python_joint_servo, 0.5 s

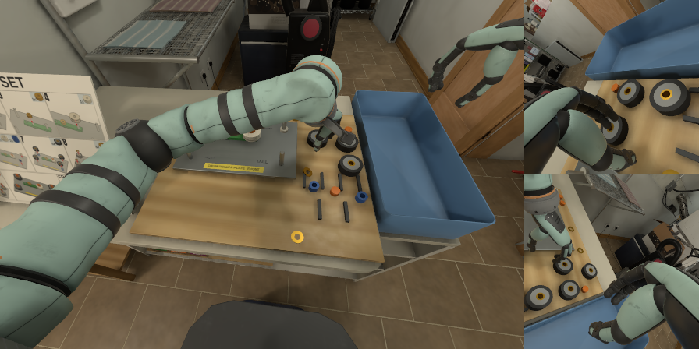R joints 75 78 -26 109 121 -101 50, 527 -252 244, 0 0 -100, 87 50 0, 34, tips 12 16 105, 18 62 105, 3 62 105. L joints 87 24 -54 93 79 -98 77, 548 -84 94, 0 1 -100, -85 52 0, 41, tips 12 -13 105, 18 -66 106, 3 -66 105. Torso joints 162. Base. Head 7 42. Camera 196 9 444, 56 10 -82, 12 -99 -3
right.servo_j([1.306, 1.365, -0.445, 1.899, 2.110, -1.765, 0.879])
right.gripper.move(0.034)
right.move_thumb(0.012, 0.016, 0.105)
right.move_index(0.018, 0.062, 0.105)
right.move_middle(0.003, 0.062, 0.105)
left.servo_j([1.527, 0.419, -0.951, 1.618, 1.373, -1.718, 1.351])
left.gripper.move(0.041)
left.move_thumb(0.012, -0.013, 0.105)
left.move_index(0.018, -0.066, 0.106)
left.move_middle(0.003, -0.066, 0.105)
torso.move(0.162)
base.move(0.000, 0.000, 0.000)
head.move(0.127, 0.730)

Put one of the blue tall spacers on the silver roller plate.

right.move_thumb(0.012, 0.016, 0.104)
right.move_index(0.018, 0.061, 0.105)
right.move_middle(0.004, 0.062, 0.105)
left.servo_j([1.481, 0.266, -0.936, 1.578, 1.518, -1.499, 0.666])
left.move_thumb(0.013, -0.012, 0.105)
